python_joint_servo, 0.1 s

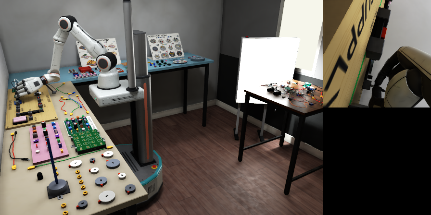R joints 39 39 121 -40 -80 -28, 665 -225 897, 88 -30 -38, 38 91 15, 0, tips 24 53 154, 26 79 158, 9 64 88, -14 61 79, -32 60 72. Torso joints 529. Base. Camera 519 1767 1516, -41 -83 -39, -89 45 -2
arm.servo_j([0.685, 0.680, 2.105, -0.704, -1.396, -0.492])
arm.gripper.move(0.000)
arm.move_thumb(0.024, 0.053, 0.154)
arm.move_index(0.026, 0.079, 0.158)
arm.move_middle(0.009, 0.064, 0.088)
arm.move_ring(-0.014, 0.061, 0.079)
arm.move_little(-0.032, 0.060, 0.072)
torso.move(0.529)
base.move(0.000, 0.000, 0.000)

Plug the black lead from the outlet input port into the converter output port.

arm.servo_j([0.684, 0.670, 2.102, -0.733, -1.362, -0.463])
arm.move_thumb(0.026, 0.062, 0.150)
arm.move_index(0.027, 0.070, 0.152)
arm.move_middle(0.009, 0.064, 0.089)
arm.move_little(-0.031, 0.060, 0.071)
